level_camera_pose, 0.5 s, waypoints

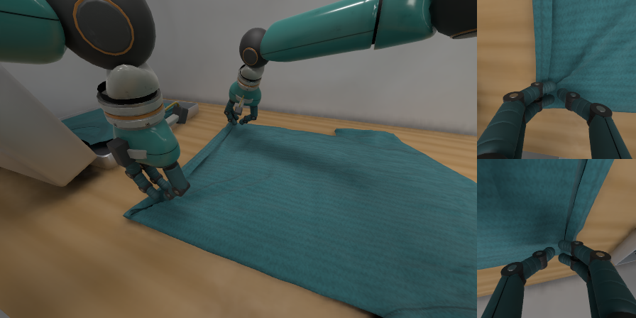R 2 217 539, -15 87 47, -96 -24 13, 4, tips 0 -11 145, 12 11 146, -12 10 146. L -131 217 212, -10 98 15, 90 15 -41, 2, tips 0 9 143, 12 -9 145, -12 -10 145. Base. Head -25 35. Camera 261, 0 57 82, 100 0 0
R500554385485587547404476513004t500500500i500500500m500500500 L467554303490598515590515459002t500500500i500500500m500500500 B500500500 E500500

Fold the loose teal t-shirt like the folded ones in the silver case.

R503558383484589543405474517008t500498500i500502501m500503500 L470558302490599509592513462008t500504502i500497501m500498501 E499500
